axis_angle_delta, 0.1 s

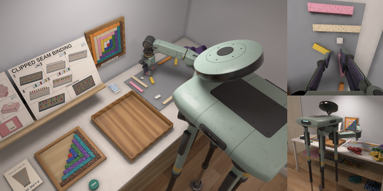R 751 -137 68, 0 0 -100, 99 17 0, 29. Base. Camera -221 674 1203, 52 -42 -74, -61 -79 2

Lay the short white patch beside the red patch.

position: 0.0 0.0 0.0; rotation: -0.82 0.56 -0.13 0.1
base: 0.6 2.7 0.0
